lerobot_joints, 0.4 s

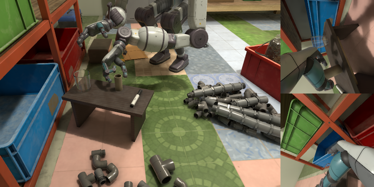R joints 46 26 -37 123 -31 -48 146, 735 -23 413, 68 71 -19, 67 -70 -22, 119, tips 21 -14 152, 30 130 154, 6 130 155. L joints 51 14 -34 106 -43 -71 -10, 756 170 265, 35 81 -47, -89 45 12, 38, tips 21 -18 153, 21 -99 155, 9 -54 93. Torso joints 22. Camera 1342 839 783, -62 -54 -58, -66 75 0
{"right_j1.pos": 46.2, "right_j2.pos": 25.8, "right_j3.pos": -37.1, "right_j4.pos": 122.8, "right_j5.pos": -31.0, "right_j6.pos": -48.0, "right_j7.pos": 145.7, "right_grip.pos": 100, "right_thumb_x.pos": 21.3, "right_thumb_y.pos": -13.5, "right_thumb_z.pos": 151.9, "right_index_x.pos": 30.0, "right_index_y.pos": 129.6, "right_index_z.pos": 153.6, "right_middle_x.pos": 5.7, "right_middle_y.pos": 130.2, "right_middle_z.pos": 154.5, "left_j1.pos": 51.1, "left_j2.pos": 14.3, "left_j3.pos": -34.4, "left_j4.pos": 105.9, "left_j5.pos": -43.1, "left_j6.pos": -70.6, "left_j7.pos": -10.4, "left_grip.pos": 32, "left_thumb_x.pos": 21.5, "left_thumb_y.pos": -17.7, "left_thumb_z.pos": 153.4, "left_index_x.pos": 21.4, "left_index_y.pos": -98.8, "left_index_z.pos": 154.7, "left_middle_x.pos": 8.6, "left_middle_y.pos": -54.3, "left_middle_z.pos": 92.9, "t1.pos": 22.3}

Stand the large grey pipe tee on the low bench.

{"right_j1.pos": 46.2, "right_j2.pos": 25.8, "right_j3.pos": -37.0, "right_j4.pos": 122.7, "right_j5.pos": -31.1, "right_j6.pos": -48.0, "right_j7.pos": 145.7, "right_grip.pos": 100, "right_thumb_x.pos": 21.2, "right_thumb_y.pos": -13.5, "right_thumb_z.pos": 151.9, "right_index_x.pos": 30.0, "right_index_y.pos": 129.5, "right_index_z.pos": 153.6, "right_middle_x.pos": 5.7, "right_middle_y.pos": 130.2, "right_middle_z.pos": 154.5, "left_j1.pos": 53.0, "left_j2.pos": 17.2, "left_j3.pos": -30.0, "left_j4.pos": 113.8, "left_j5.pos": -33.9, "left_j6.pos": -75.0, "left_j7.pos": -17.3, "left_grip.pos": 37, "left_thumb_x.pos": 21.6, "left_thumb_y.pos": -14.9, "left_thumb_z.pos": 153.4, "left_index_x.pos": 21.4, "left_index_y.pos": -101.3, "left_index_z.pos": 154.7, "left_middle_x.pos": 8.6, "left_middle_y.pos": -54.3, "left_middle_z.pos": 93.1, "t1.pos": 23.3}
